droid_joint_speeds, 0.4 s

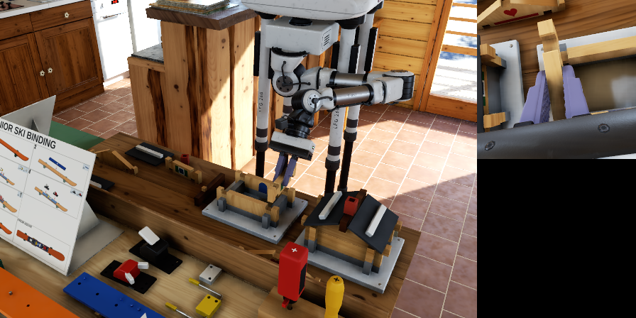R joints -96 96 81 131 104 61 -41, 692 173 117, 64 -1 -77, -1 -100 1, 15. Torso joints 575. Base. Camera 1568 524 750, -75 -41 -52, -48 88 0

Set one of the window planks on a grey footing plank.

[0.05, -0.04, 0.10, -0.01, 0.10, -0.04, 0.02, 1.00, 0.000, 0.000, 0.000, 0.000]
